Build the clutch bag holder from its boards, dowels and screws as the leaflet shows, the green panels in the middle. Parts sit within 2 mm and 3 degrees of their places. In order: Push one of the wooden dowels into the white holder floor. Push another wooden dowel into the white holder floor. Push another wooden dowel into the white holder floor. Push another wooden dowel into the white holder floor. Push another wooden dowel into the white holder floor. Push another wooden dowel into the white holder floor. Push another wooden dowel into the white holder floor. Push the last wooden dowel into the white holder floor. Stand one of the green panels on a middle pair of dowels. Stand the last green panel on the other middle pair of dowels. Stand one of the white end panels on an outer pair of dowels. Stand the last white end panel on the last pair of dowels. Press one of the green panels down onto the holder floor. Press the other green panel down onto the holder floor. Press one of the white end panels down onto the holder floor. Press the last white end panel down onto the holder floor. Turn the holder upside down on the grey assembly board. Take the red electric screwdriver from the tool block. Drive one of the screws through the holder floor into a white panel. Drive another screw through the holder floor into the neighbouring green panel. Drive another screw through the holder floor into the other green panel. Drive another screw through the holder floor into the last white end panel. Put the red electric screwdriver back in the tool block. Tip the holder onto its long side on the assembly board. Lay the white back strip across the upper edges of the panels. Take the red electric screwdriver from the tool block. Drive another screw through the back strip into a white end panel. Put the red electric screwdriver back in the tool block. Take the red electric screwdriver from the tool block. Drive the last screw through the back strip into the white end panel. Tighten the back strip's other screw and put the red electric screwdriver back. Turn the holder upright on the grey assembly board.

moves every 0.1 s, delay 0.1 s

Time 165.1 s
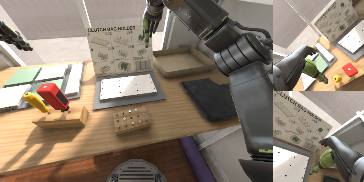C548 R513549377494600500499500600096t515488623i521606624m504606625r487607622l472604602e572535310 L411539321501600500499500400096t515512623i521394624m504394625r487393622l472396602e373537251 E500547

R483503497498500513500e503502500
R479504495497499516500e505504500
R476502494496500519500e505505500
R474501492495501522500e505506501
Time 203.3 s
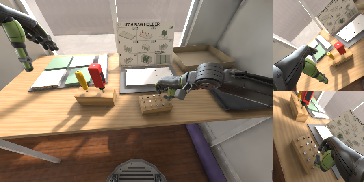C548 R534597329495600506435492576008t517531606i518563608m506544574r490540566l479539560e624555279 L434538320500600500499500400096t515512623i521394624m504394625r487393622l472396602e377527260 E500547

R500519501
R500511500
hold
R501500499
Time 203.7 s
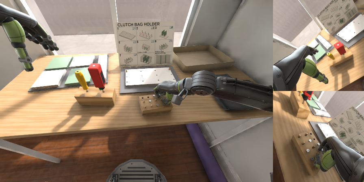C548 R534603330495600506435492576008t518531606i518563608m506544574r490540566l479539560e624559279 L434538320500600500499500400096t515512623i521394624m504394625r487393622l472396602e377527260 E500547

hold
hold
hold
Rt500503501i500496500
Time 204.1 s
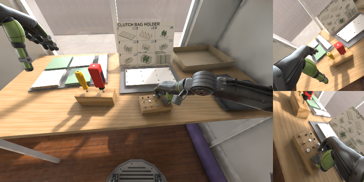C548 R534603330495600506436492576007t518531606i518563608m506544574r490540566l479539560e624559279 L434538320500600500499500400096t515512623i521394624m504394625r487393622l472396602e377527260 E500547

Rt500504501i501495500
Rt500504500i501495500
Ri501495500
Ri500495500
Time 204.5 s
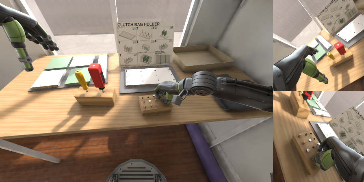C548 R534604330495600506435492576001t518535607i519558608m506544574r490540566l479539560e624559279 L434538320500600500499500400096t515512623i521394624m504394625r487393622l472396602e377527260 E500547

Rt500501500i500495500
Rt500499499i500499499
Rt501502498i501497497m500500499r500500498l500500499
Rt501506496i501495496m500500497r500500497l501500497
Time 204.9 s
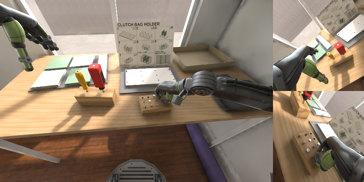C548 R534604330495600506435492576000t518535606i519555607m506544574r490540566l479539559e624559279 L434538320500600500499500400096t515512623i521394624m504394625r487393622l472396602e377527260 E500547

Ri501494497
R500498499t500507497i501494497m500500497r500500497l501501497
R500490499m500500497r500500497
R500479500i501494497m500500497r500500497l500500498
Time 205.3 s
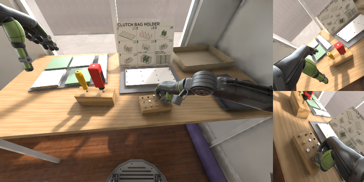C548 R534602330495600506435492576000t518536605i519554607m506544570r490540562l479540556e624558279 L434538320500600500499500400096t515512623i521394624m504394625r487393622l472396602e377527260 E500547

R500473504t501507497m500500497r500500497l500500498
R500471509500501500500m500500497l500500498
R501475523m500500497r500501497l500501498e493487510 Le500500500
R502480538500501500500
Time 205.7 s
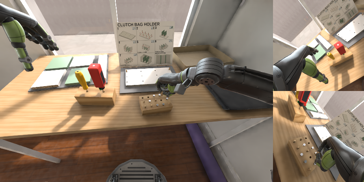C548 R534591335495600506436492577000t518536606i519554607m506544566r491540558l479540553e622553282 L434538320500600500499500400096t515512623i521394624m504394625r487393622l472396602e377527260 E500547

R502486546500502500500i501493497m500500497l500501498
R502491549m500501498r499501499
R502497550501502500500
R502501550
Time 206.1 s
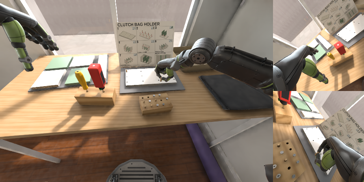C548 R535587354495600506438493578000t518536606i519554607m506544563r490541557l479541551e616552288 L434538320500600500499500400096t515512623i521394624m504394625r487393622l472396602e377527260 E500547

R502503549501502500500t501508496r500501499l500501500e477500521 Le500500500
R502506549e475501521
R503509549501502500500e473504521
R502512548
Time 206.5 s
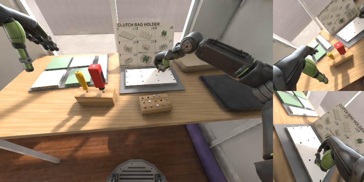C548 R536590379495600505440493580000t517536606i519554608m506545563r490542556l478542551e603554300 L434539320500600500499500400096t515512623i521394624m504394625r487393622l472396602e377527259 E500547

R502516547501502500500
R502518544
R502520534501502500500
R502518522
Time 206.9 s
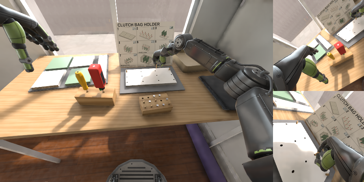C548 R537598397495600505442493581000t517536606i519554608m506545563r490542556l478542551e588558308 L434539320500600500499500400096t515512623i521394624m504394625r487393622l472396602e377527259 E500547

R502512510
hold
hold
hold
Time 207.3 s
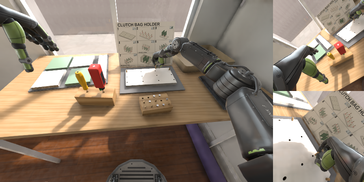C548 R537601400495600506442492581000t517536606i519554608m506545563r490542556l478542551e585559309 L434539320500600500499500400096t515512623i521394624m504394625r487393622l472396602e377527259 E500547

R500505497
R499509496
R500509497
R501506499
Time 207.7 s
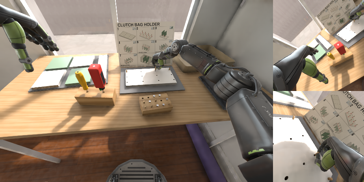C548 R537604399495600506442492581000t517536606i519554608m506545563r490542556l478542551e585561309 L434539320500600500499500400096t515512623i521394624m504394625r487393622l472396602e377527259 E500547

R501504500
R500503500
R500501500
hold
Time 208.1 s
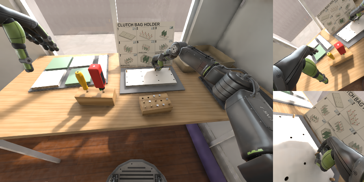C548 R537606400495600506442492581000t517536606i519554608m506545563r490542556l478542551e585562309 L434539320500600500499500400096t515512623i521394624m504394625r487393622l472396602e377527259 E500547

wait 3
R500499499
hold
hold
R500502498t502514492i502488493m500500501r500500501
R500505498t503522485i504481486
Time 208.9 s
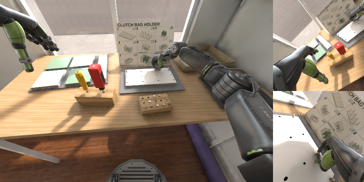C548 R536606400495600506442492581000t517536606i519554608m506545563r490542556l478542551e585562309 L434539320500600500499500400096t515512623i521394624m504394625r487393622l472396602e377527259 E500547

R501509499t504525482i505479483
R501513499500500499500t504525482i504477482m500500499r500501499
R501516499
R501518499
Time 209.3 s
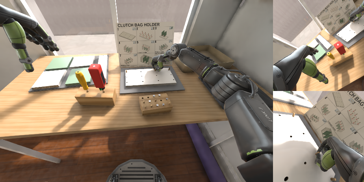C548 R537608400495600508442491581000t517537605i519554608m506545563r490543556l478542551e585564310 L434539320500600500499500400096t515512623i521394624m504394625r487393622l472396602e377528260 E500547

R501517499t504525483i505477482
hold
hold
R501508499t504523485i505478484
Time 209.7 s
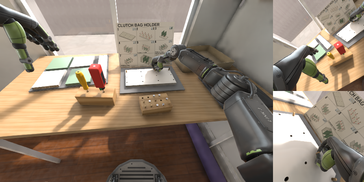C547 R537608401495600508442490581000t517537605i519554607m506545563r490543556l478542551e585564310 L434539320500600500499500400096t515512623i521394624m504394625r487393622l472396602e377528260 E500547

R501502499t503517491i504484490e501496500
R501500499t501506497i501494497
R501497499t500499500i500501500
R501488499t500496500i500503500
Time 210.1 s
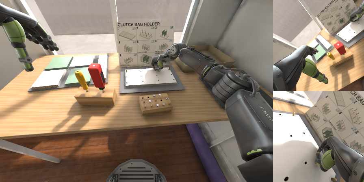C548 R537607400495600506442492581000t517536606i519554608m506545563r490543556l478542551e585562309 L434538320500600500499500400096t515512623i521394624m504394625r487393622l472396602e378527259 E500547

R501479498t500495500i499505500
R500474495t500494500i499508500m500499505r500498503l501498502
R499475490t500498501m500498507r500499503l500499503
R498478477500499500500t501500501m500499507r500498506l500498506
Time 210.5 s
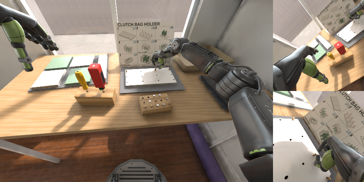C548 R536598398496600507442492581008t517530606i518562608m506543567r490542559l478540553e587558308 L434538320500600500499500400096t515512623i521394624m504394625r487393622l472396602e378527259 E500547

R497483463500498500500i500501500m500500506r500499505e532490486
R496489454r500500504l500500503
R494493450499498501500m500501503r500500502l501500502
R493496449499498501500r500500502
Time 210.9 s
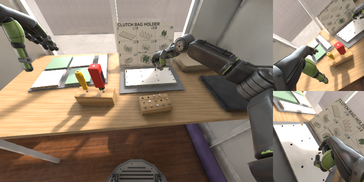C548 R534593379495600507440492580007t517531607i518563608m506543573r490541564l478540558e602555301 L434538320500600500499500400096t515512623i521394624m504394625r487393622l472396602e377527259 E500547

R494498449m500500501
R494499449499499500500r500499502l500500501e522497483
R493500449499498500500e519496484
R493500449499498500500e518497484
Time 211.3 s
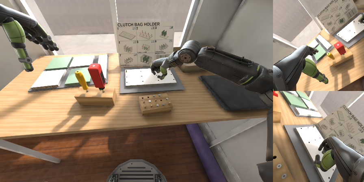C548 R531593358495600507439492579007t518531607i518563608m506543574r490540566l479539559e612554293 L434538320500600500499500400096t515512623i521394624m504394625r487393622l472396602e377527259 E500547

R494501449499498500500
R493501449499498500500
R493501451499498500500
R495501459500498500500
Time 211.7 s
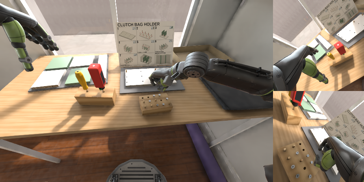C548 R528593336495600506437492577007t518531607i518563608m506543574r490540566l479539560e618554287 L434538320500600500499500400096t515512623i521394624m504394625r487393622l472396602e377527260 E500547

R497501470
R498500484499499500500
hold
R500499499
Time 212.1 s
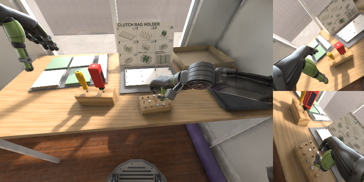C548 R527594328495600506436492576007t518531607i518563608m506543574r490540566l479539560e619554286 L434538320500600500499500400096t515512623i521394624m504394625r487393622l472396602e377527260 E500547

hold
R500501500
R501510501
R501519502
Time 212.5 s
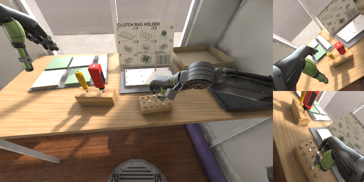C548 R526594328495600506436492576007t518531607i518563608m506543574r490540566l479539560e619554286 L434538320500600500499500400096t515512623i521394624m504394625r487393622l472396602e377527260 E500547

R501522502e501508499
R501519500
R501511499
R500503499
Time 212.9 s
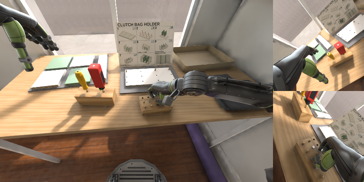C548 R527603329495600506436492576007t518531607i518563608m506543574r490540566l479539560e619558285 L434538320500600500499500400096t515512623i521394624m504394625r487393622l472396602e377527260 E500547

hold
hold
Rt500499500
hold
Rt499499500
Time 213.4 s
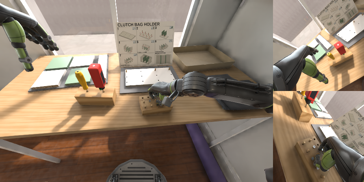C548 R527604329495600506436492576007t518531607i518563608m506543574r490540566l479539560e619558285 L434538320500600500499500400096t515512623i521394624m504394625r487393622l472396602e377527260 E500547

hold
Rt499504500i500495500
hold
Rt500504500i501495500
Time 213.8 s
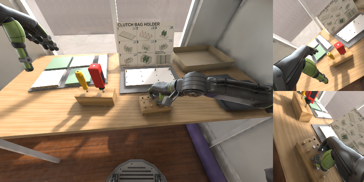C548 R527604329495600506436492576004t517533606i518561608m506543574r490540566l479539560e619558285 L434538320500600500499500400096t515512623i521394624m504394625r487393622l472396602e377527260 E500547

Ri501495500
Ri501495500
Rt500498500i500495500
Rt500499499i500499499
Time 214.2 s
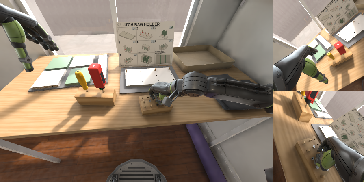C548 R527604329495600506436492576000t517535607i519555609m506543574r490540566l479539560e619558285 L434538320500600500499500400096t515512623i521394624m504394625r487393622l472396602e377527260 E500547

Rt501504497i501497497m500500498r500501498l500500498
Rt501508496i501495496m500500497r500500497
Rm500500497r500500497l501500497
R501494499t501507497i501494497m500500497r500500497
